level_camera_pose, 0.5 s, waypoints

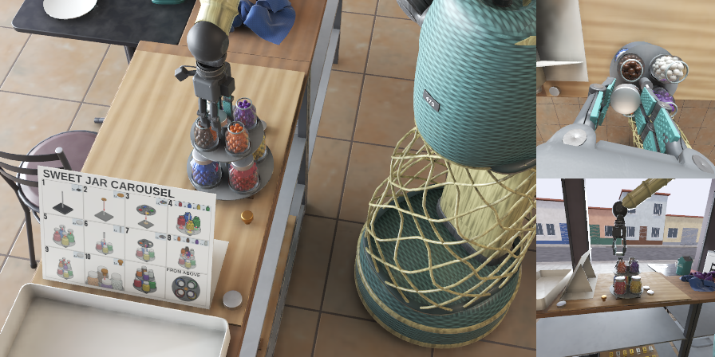R -155 1297 1158, 0 100 -1, 46 1 89, 43. Base. Camera 2388, -2 80 60, 100 3 0
R461824540500600499546501589043 B500500500

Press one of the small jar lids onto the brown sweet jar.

R455825542500600499546501589029 B501500500
